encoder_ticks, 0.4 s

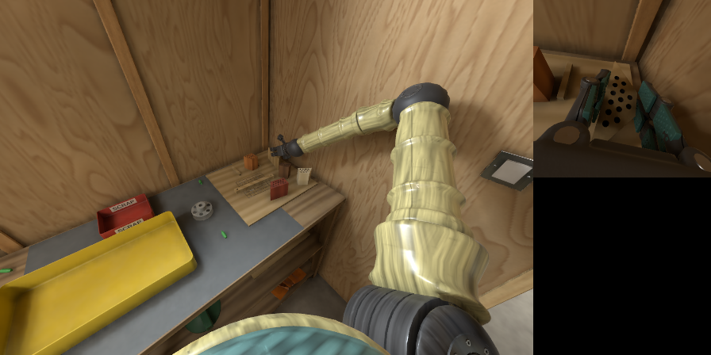R joints 124 55 20 90 10 19 116, 916 -600 98, 84 -10 -54, -12 -99 -1, 44. Torso joints 683. Base. Head -31 39. Camera 124 -46 682, 66 -40 -63, -52 -85 0
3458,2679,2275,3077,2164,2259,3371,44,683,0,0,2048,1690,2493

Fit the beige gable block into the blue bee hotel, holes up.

3581,2632,2175,3106,2237,2230,3361,40,683,0,0,2048,1690,2493
